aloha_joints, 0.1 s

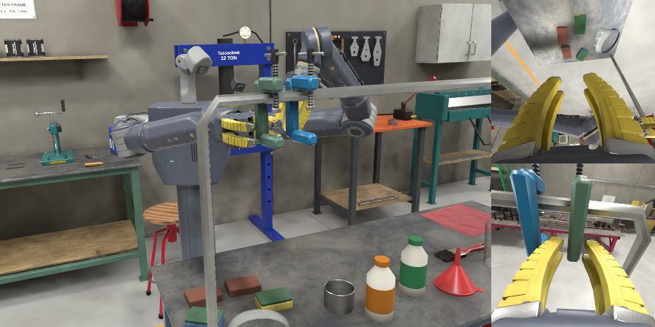R joints 96 -15 -75 47 20 -42 82, 859 287 550, 89 45 4, 45 -89 -1, 36. L joints 101 57 -57 97 -123 143 109, 524 349 497, 15 -35 -93, 92 40 -1, 38. Camera 1663 285 704, -97 -4 -26, -4 100 -3
[1.770, 0.998, -0.988, 1.692, -2.152, 2.488, 1.905, 0.34, 1.667, -0.254, -1.307, 0.813, 0.350, -0.730, 1.427, 0.33]

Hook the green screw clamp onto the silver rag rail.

[1.771, 0.997, -0.987, 1.692, -2.152, 2.489, 1.906, 0.54, 1.647, -0.212, -1.290, 0.927, 0.354, -0.811, 1.447, 0.54]
